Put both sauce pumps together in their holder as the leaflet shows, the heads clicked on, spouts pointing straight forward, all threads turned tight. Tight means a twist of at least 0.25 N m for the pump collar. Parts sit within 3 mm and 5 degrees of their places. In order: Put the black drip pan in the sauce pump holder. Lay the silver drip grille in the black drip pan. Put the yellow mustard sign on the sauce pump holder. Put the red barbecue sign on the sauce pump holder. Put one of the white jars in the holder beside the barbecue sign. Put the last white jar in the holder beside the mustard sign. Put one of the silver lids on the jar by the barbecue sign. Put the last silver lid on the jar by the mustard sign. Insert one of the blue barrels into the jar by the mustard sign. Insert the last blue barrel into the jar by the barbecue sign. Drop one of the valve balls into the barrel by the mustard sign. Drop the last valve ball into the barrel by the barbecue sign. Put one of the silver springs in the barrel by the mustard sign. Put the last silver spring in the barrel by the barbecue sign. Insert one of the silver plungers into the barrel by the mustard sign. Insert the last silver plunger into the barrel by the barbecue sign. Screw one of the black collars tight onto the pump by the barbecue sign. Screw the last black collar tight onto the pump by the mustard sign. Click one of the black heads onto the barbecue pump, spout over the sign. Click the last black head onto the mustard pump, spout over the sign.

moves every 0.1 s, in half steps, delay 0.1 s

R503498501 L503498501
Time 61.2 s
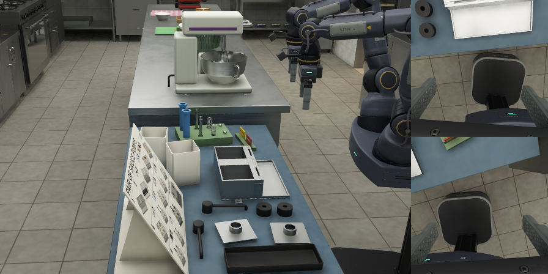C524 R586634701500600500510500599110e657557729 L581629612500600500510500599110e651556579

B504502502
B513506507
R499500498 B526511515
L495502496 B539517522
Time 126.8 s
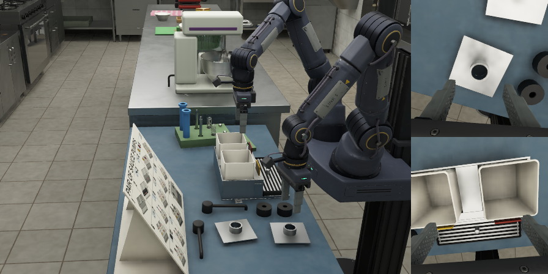C524 R532655628499600500495500600110e576562684 L563683538500600500468500595061e607560548

R517482615502506499500 L507552503
R516482614500506500500 L505526501
R518480613500504500500 L504508502
R518480613502504499500
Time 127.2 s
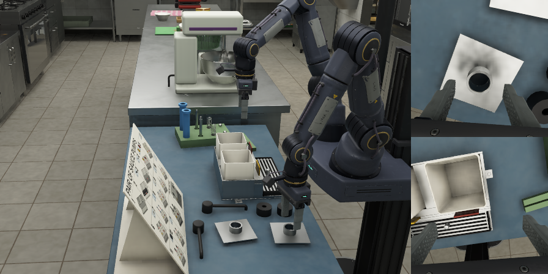C524 R535651651499600500499500600110e589558698 L564695538501600500466500594061e596565545

R516480614502506499500 L501498502
R516480614502506499500
R515480612500506500500
R518480613500506500500
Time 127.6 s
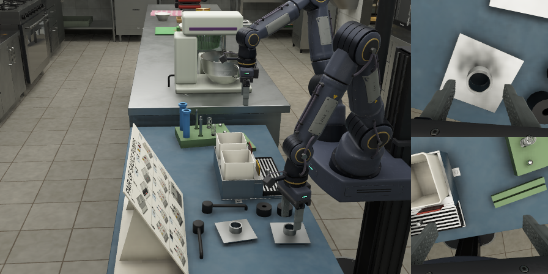C524 R538647674500600500502500600110e603557706 L564695539501600500466500594061e596565545

R517482611
R515482607502504499500
R515482603502506499500
R511484582
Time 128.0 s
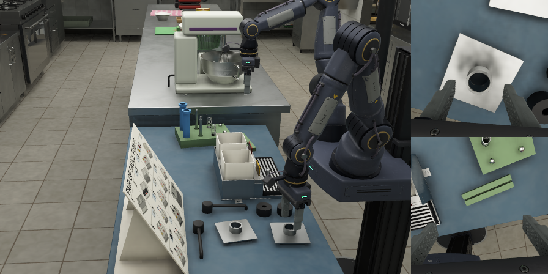C524 R541643697500600499506501600110e614557709 L564695539501600500466500594061e596565545

R511488561
R507494535503502501500
R504498511
hold
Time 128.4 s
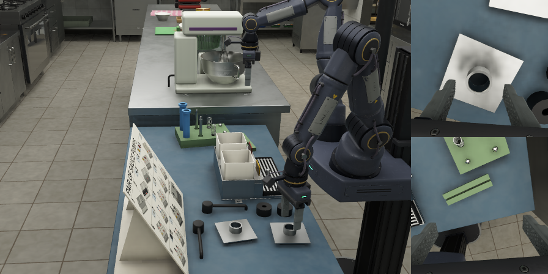C524 R543641711500600500508500600110e617557709 L564695539501600500466500594061e596565545

R502498499500500500500
hold
L503502501
L500516500
L500532500498498501500
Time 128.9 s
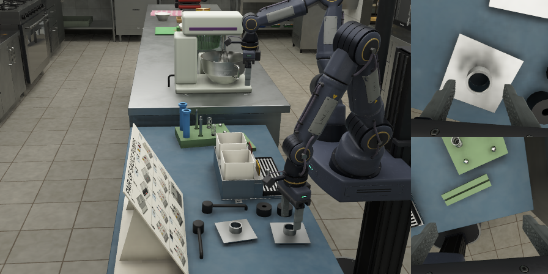C524 R543641711500600500508500600110e617557709 L564695539501600500466500594061e596565545

L499538498
L502536499
L502520499501500502500
hold
